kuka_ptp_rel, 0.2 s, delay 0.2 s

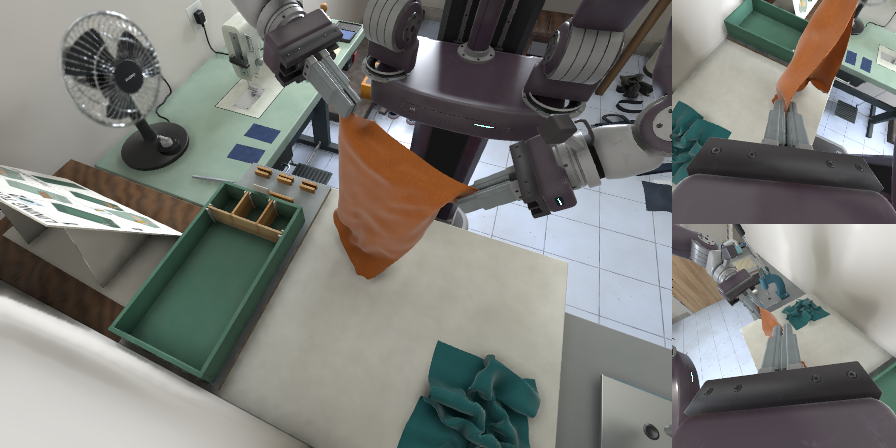R joints 21 -10 42 84 -111 -76 -112, 468 -130 374, 38 82 -43, 91 -42 -1, 2. L joints 6 7 28 97 -116 -58 -121, 472 63 260, 23 -74 -63, -96 -30 -1, 6. Torso joints 703. Base. Camera 814 15 657, -49 -25 -84, -39 92 -4

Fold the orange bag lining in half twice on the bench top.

R: PTP_REL {A1 1.15, A2 3.22, A3 -1.81, A4 -3.58, A5 -2.60, A6 -7.17, A7 -1.28}
R: GRIP(0.0)
L: PTP_REL {A1 -1.27, A2 -0.42, A3 -4.75, A4 -3.94, A5 -7.82, A6 -6.92, A7 6.88}
L: GRIP(0.2)
